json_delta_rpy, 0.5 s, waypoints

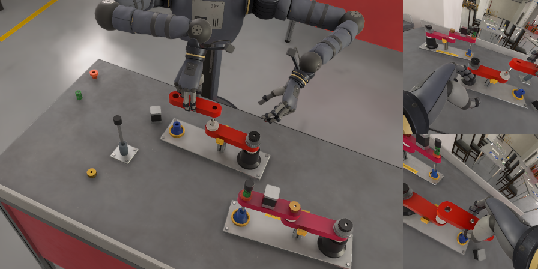R 577 -7 197, 3 8 -100, 96 -28 1, 39, tips 16 20 124, 24 73 125, 7 73 125, -10 43 56, -22 42 51. L 530 227 143, 13 -76 -64, -99 -17 0, 56, tips 15 -11 124, 24 -82 126, 6 -82 125, -10 -40 66, -22 -40 59. Base. Camera 1448 40 1077, -64 -1 -77, -8 100 5

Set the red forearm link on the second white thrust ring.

{"right": {"position": {"x": -0.3, "y": 0.6, "z": -4.5}, "rotation": {"roll": 0.2, "pitch": 0.4, "yaw": -1.6}, "grip": 0.25, "thumb": {"thumb_x": 3.4, "thumb_y": 40.4, "thumb_z": -16.1}, "index": {"index_x": -2.5, "index_y": -21.4, "index_z": -6.0}, "middle": {"middle_x": -1.1, "middle_y": -21.8, "middle_z": -8.1}, "ring": {"ring_x": 0.2, "ring_y": -0.5, "ring_z": 0.0}, "little": {"little_x": 0.8, "little_y": -0.9, "little_z": 0.8}}, "left": {"position": {"x": 0.2, "y": -0.2, "z": 0.4}, "grip": 0.58, "thumb": {"thumb_x": 0.3, "thumb_y": 0.0, "thumb_z": 0.0}, "index": {"index_x": 0.0, "index_y": 0.6, "index_z": 0.0}, "middle": {"middle_x": -0.1, "middle_y": 0.1, "middle_z": 0.0}, "ring": {"ring_x": -0.1, "ring_y": -0.3, "ring_z": -0.5}, "little": {"little_x": 0.0, "little_y": -0.2, "little_z": 0.0}}}
